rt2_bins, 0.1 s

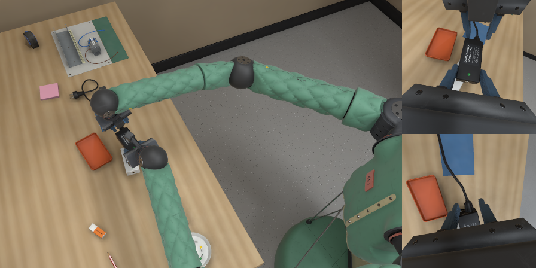R 1023 -175 121, 0 -27 -96, -70 -69 19, 44. L 950 -91 112, 52 -53 -67, -71 -70 0, 49. Camera 646 519 1205, 6 -54 -84, -99 -15 3

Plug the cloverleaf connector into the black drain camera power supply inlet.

0 127 127 137 130 120 131 153 141 129 127 128 128 133 163
